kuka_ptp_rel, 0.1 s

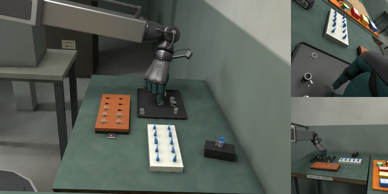R joints 3 79 308 -31 -99 123, 770 -139 28, 0 0 -100, -58 -81 0, 0, tips 22 36 123, 20 59 122, 6 29 74, -8 26 66, -19 29 67. Torso joints 679. Base. Camera 449 -970 495, 27 84 -46, 96 -28 7

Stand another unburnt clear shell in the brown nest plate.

PTP_REL {A1 -0.03, A2 0.44, A3 -1.1, A4 -0.03, A5 -0.39, A6 -0.21}
